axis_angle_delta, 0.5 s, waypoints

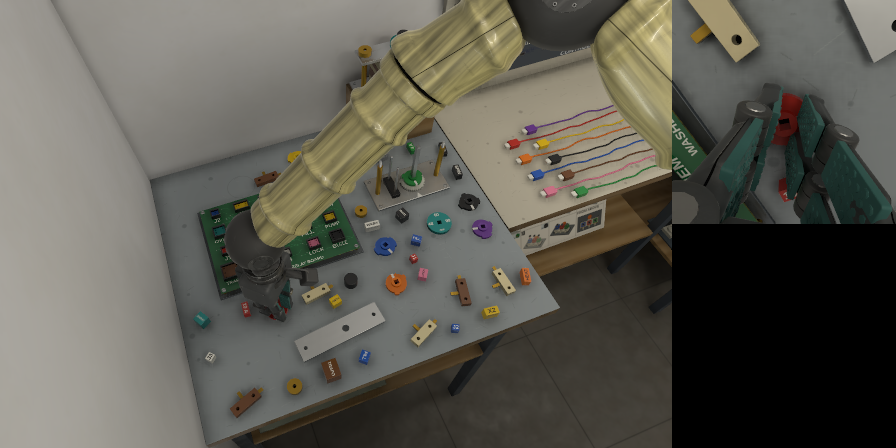R 738 75 844, -1 0 -100, -37 93 0, 15. Base. Camera 396 246 1679, 39 -38 -84, -71 -70 -2

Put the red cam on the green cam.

position: 0.1 -0.3 5.3; rotation: -0.34 -0.27 -0.90 0.5; gripper: 0.9
base: 0.0 0.0 0.0
